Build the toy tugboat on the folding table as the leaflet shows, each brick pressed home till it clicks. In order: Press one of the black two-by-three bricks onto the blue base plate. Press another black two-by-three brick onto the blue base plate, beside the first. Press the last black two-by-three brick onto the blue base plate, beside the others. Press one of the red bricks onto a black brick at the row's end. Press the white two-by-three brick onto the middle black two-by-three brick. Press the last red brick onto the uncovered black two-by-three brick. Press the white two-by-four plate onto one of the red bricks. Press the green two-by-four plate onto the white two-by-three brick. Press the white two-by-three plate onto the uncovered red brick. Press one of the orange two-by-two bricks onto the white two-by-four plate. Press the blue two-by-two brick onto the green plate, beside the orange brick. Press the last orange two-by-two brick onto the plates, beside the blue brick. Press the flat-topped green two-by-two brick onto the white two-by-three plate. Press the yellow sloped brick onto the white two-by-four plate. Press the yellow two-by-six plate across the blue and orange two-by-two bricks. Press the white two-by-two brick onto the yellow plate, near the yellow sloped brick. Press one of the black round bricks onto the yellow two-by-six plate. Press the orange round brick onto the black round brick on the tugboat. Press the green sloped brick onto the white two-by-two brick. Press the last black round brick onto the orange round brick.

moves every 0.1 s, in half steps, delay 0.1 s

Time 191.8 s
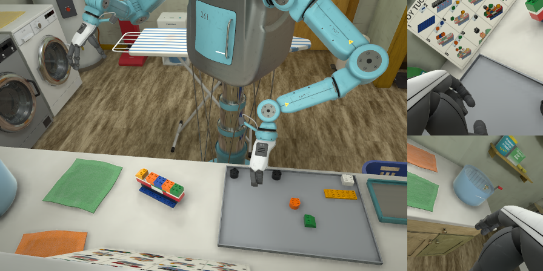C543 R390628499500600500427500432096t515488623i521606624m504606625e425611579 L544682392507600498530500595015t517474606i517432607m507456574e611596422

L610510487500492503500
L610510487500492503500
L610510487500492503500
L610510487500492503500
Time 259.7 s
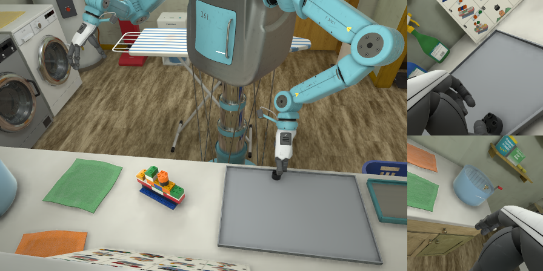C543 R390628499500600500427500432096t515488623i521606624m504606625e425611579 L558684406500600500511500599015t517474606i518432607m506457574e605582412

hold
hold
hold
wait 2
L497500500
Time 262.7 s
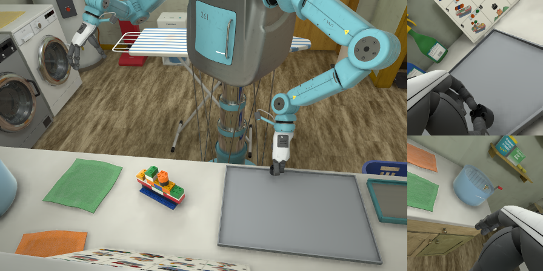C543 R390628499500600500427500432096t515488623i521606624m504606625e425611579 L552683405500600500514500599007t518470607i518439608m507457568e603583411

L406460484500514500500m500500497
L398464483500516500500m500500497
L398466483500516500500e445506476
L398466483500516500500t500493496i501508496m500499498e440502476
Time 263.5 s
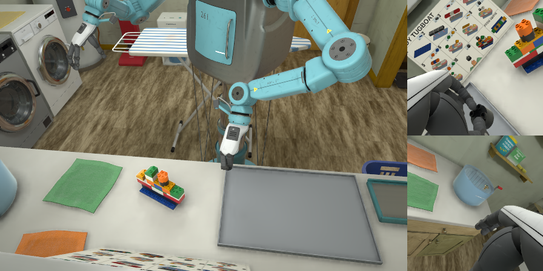C543 R390628499500600500427500432096t515488623i521606624m504606625e425611579 L510667398500600500535500594008t518470607i518439608m507455562e581584403

L398470483500516500500t501492496i502509496
L397478482500516500500e423494490
L394486482499516502500i502509495e417496495
L394492482499514502500e418500501
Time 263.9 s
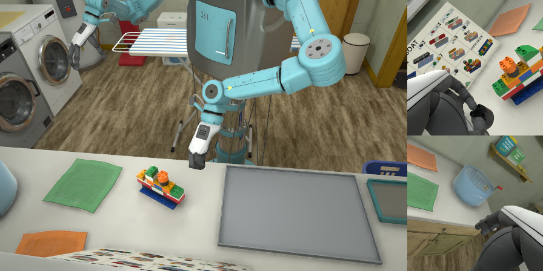C543 R390628499500600500427500432096t515488623i521606624m504606625e425611579 L488663394501600500546500589008t518470607i518439609m507455563e565584401

L398496483500514500500t500491495i501510494
L406498484500516500500t500490495
L423498487500514503500i502511494
L448500492500510503500
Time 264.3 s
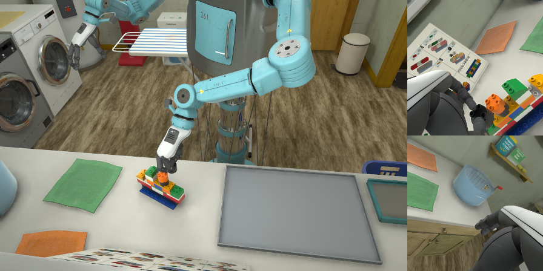C543 R390628499500600500427500432096t515488623i521606624m504606625e425611579 L469662391501600500555500583008t518470607i518439608m507455563e549585403

L473500496500508500500
L490500497
L498500499499500502500
L500500500
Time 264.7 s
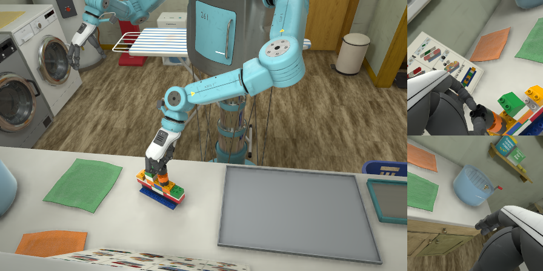C543 R390628499500600500427500432096t515488623i521606624m504606625e425611579 L465662391500600500558500581008t518470607i518439608m507455563e547585403

hold
hold
hold
hold
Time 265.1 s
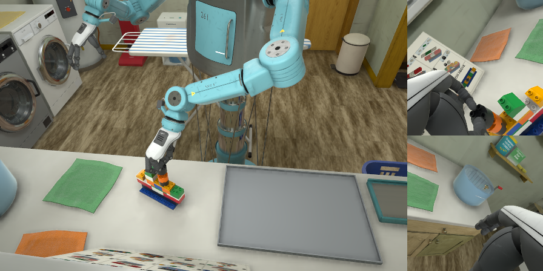C543 R390628499500600500427500432096t515488623i521606624m504606625e425611579 L465662391500600500558500582008t518470607i518439608m507455563e547585403

hold
L503500500
hold
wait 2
L499504502
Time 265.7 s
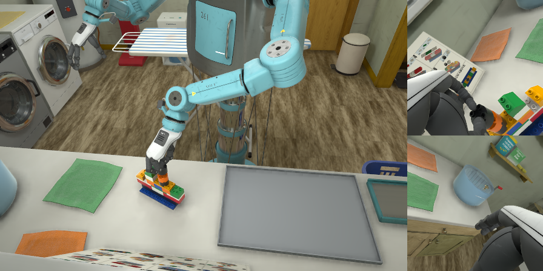C543 R390628499500600500427500432096t515488623i521606624m504606625e425611579 L465662390500600500558500582008t518470607i518439608m507455563e547585403

L497508500
L497510498
L498510496
L500508497
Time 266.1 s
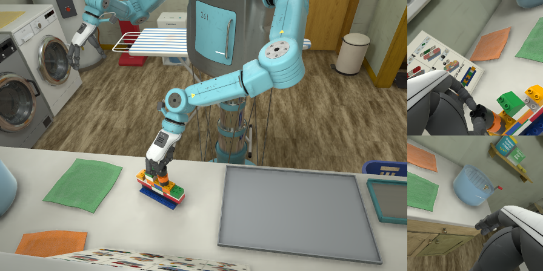C543 R390628499500600500427500432096t515488623i521606624m504606625e425611579 L465664390500600500558500582008t518470607i518439608m507455563e546586404

L500506497
L500504497
L501504498
L501508498
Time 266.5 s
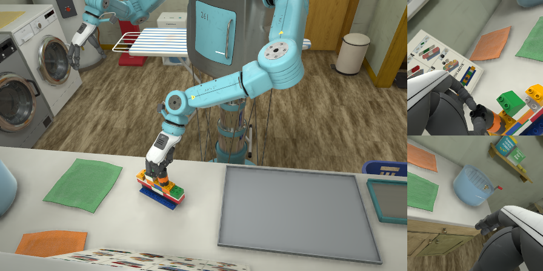C543 R390628499500600500427500432096t515488623i521606624m504606625e425611579 L465665390500600500558500582008t518470607i518439608m507455563e546587404

L503514500
L504518501501500498500
L505522504e493502502
L505522504e493502502
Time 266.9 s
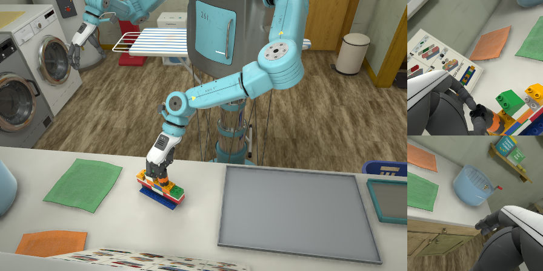C543 R390628499500600500427500432096t515488623i521606624m504606625e425611579 L465666390500600500558500582008t518470607i518438608m507455563e546587404

L506522502501500496500e496506505
L506522502
hold
hold
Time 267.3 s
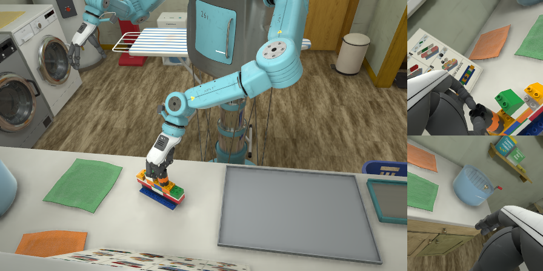C543 R390628499500600500427500432096t515488623i521606624m504606625e425611579 L465666390500600500558500582008t518469606i518438607m507455563e545587404

hold
L504514501501500498500
L503508502t500493497i501508497
L502502501t500497499i500503499
L502498501t500501500i500499500
L500498500t500502500
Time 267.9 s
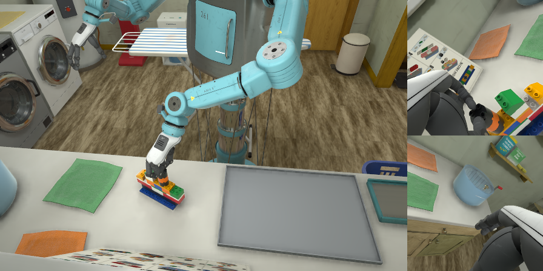C543 R390628499500600500427500432096t515488623i521606624m504606625e425611579 L465666390501600500558499582008t518470607i518438607m507455563e546587404

L500494500t500500499i500500499
L500486500499500502500t500501500i500499500
L501474498t499506501i499493500m500501505
L510456500t498511500i498487500m500501506
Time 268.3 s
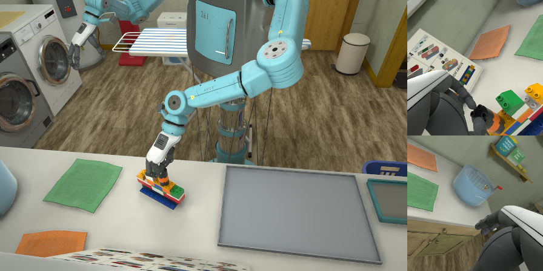C543 R390628499500600500427500432096t515488623i521606624m504606625e425611579 L465664390500600500558500582010t518471606i518437607m507455563e547585404

L522442502t498513503i498483504m500500506
L545448505t498514508i499488507m500500506e548464482
L565464508t499510508i499492507m500500505
L578480508t499506505i500495505m500501504
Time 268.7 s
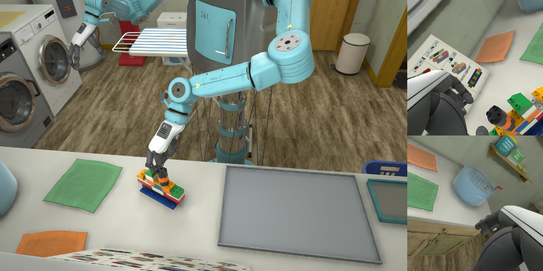C543 R390628499500600500427500432096t515488623i521606624m504606625e425611579 L472653391500600500558500582033t515486612i516420613m507456571e556579400

L582488509t499503501
L581492511t499501500
L581494511t501500500i499500500m500500501
L578494508t501500500
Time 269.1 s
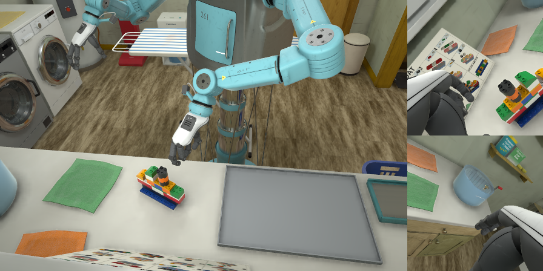C543 R390628499500600500427500432096t515488623i521606624m504606625e425611579 L489650393500600500558500582039t514490615i516416616m507457574e573577400

L573494507
L556496506
L535498505e531490506
L514500501e512490502
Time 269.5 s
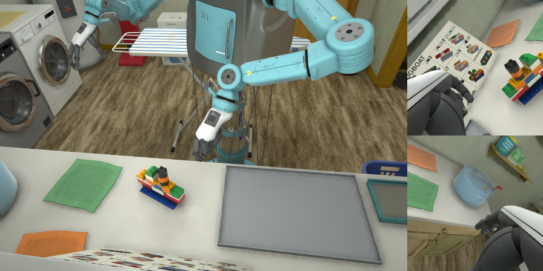C543 R390628499500600500427500432096t515488623i521606624m504606625e425611579 L502649394500600500558500582039t516490615i515416616m507456574e585575402

L503498500
L500500500
hold
hold
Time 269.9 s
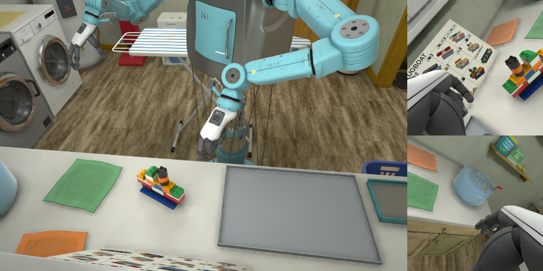C543 R390628499500600500427500432096t515488623i521606624m504606625e425611579 L503649394500600500558500582039t516490615i515416616m507456574e585575402

hold
hold
hold
hold
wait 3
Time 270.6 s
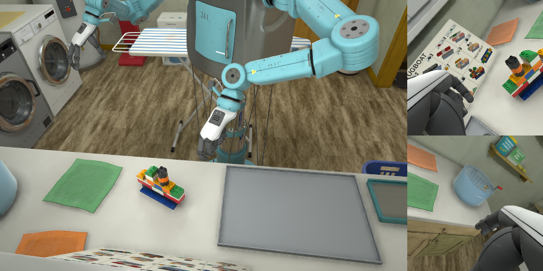C543 R390628499500600500427500432096t515488623i521606624m504606625e425611579 L503649394500600500558500582039t516490615i515416616m507456574e585575402

hold
hold
hold
hold
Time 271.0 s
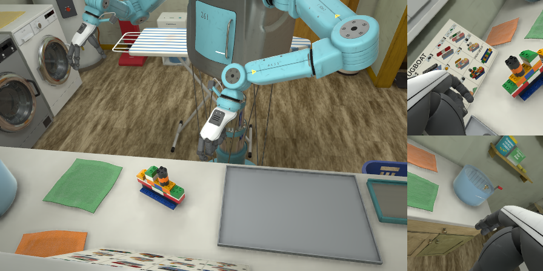C543 R390628499500600500427500432096t515488623i521606624m504606625e425611579 L503649394500600500558500582039t516490615i515416616m507456574e585575402

hold
hold
hold
hold
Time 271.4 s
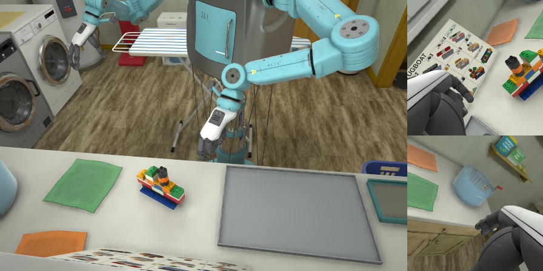C543 R390628499500600500427500432096t515488623i521606624m504606625e425611579 L503649394500600500558500582039t516490615i515416616m507456574e585575402

done
